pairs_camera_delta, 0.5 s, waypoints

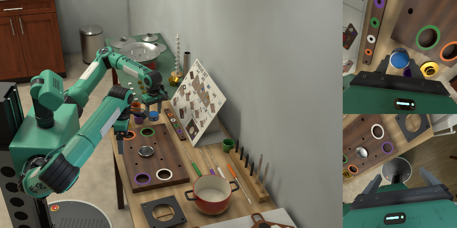R -187 106 1579, -2 81 58, -4 58 -81, 110. L -93 -6 2113, -1 81 59, -84 30 -44, 57. Base. Camera 1309, 2 -81 -58

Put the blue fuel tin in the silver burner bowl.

R: position x=+0 y=+1 z=+0 rotation rx=+0.1 ry=+0.0 rz=-0.1 | L: position x=-15 y=+64 z=-148 rotation rx=-0.8 ry=+27.0 rz=+20.0 grip=-5 | base forward=+0 left=+0 turn_left=+0.0
